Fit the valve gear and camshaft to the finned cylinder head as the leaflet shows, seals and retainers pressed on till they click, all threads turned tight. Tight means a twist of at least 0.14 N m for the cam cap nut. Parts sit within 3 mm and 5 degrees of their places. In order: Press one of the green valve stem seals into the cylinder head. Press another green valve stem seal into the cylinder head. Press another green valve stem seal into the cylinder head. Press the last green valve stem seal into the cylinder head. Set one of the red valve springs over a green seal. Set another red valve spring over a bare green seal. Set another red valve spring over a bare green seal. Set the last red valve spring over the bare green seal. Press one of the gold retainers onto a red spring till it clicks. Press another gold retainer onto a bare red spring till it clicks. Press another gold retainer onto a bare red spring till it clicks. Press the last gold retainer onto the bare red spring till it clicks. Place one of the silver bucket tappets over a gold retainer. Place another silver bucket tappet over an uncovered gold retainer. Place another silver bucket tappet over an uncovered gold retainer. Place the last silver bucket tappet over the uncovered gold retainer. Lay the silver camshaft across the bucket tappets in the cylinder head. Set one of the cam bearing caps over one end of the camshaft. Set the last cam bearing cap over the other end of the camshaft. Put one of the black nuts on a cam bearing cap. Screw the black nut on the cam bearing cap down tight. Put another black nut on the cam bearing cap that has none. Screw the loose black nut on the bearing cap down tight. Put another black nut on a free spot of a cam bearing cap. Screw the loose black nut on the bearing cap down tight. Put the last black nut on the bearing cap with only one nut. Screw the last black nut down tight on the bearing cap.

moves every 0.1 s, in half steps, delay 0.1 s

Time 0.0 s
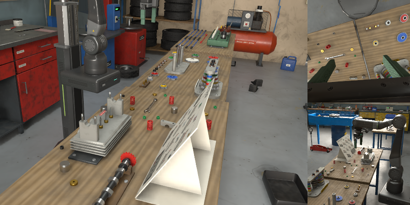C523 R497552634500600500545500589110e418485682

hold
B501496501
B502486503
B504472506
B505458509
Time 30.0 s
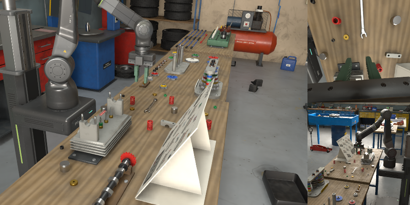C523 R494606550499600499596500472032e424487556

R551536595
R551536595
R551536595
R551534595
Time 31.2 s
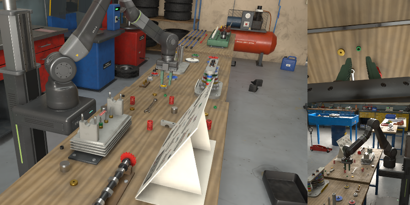C523 R525628608499600499596500472032e459508587

R500522500
hold
hold
hold
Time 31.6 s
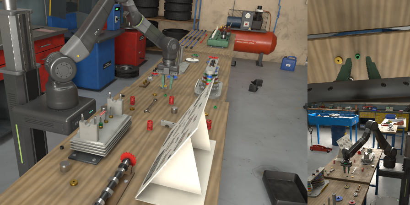C523 R526633610500600500596500472032e462511590

hold
R496498498
R496498496
R496498496
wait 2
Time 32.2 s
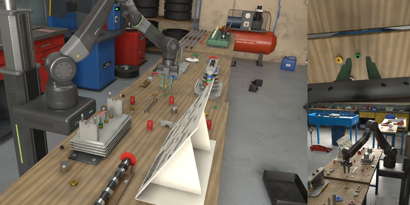C523 R526633610500600500596500472032e461511589

R496512496
R494526494
R492538494
R494540496
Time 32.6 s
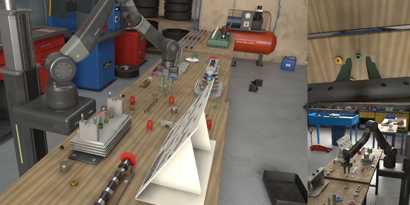C523 R525636609500600500596500472032e462512590

R496534498
R498526498
R498514498
R498504498
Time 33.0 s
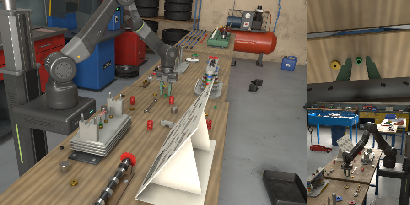C523 R525644609500600500596500472032e466516592

hold
R498498498500500500468
hold
hold
hold
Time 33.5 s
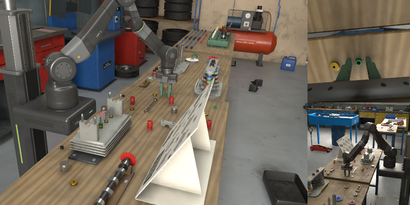C523 R525644609500600500596500472020e466516592

hold
hold
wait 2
R498478500
R496456496
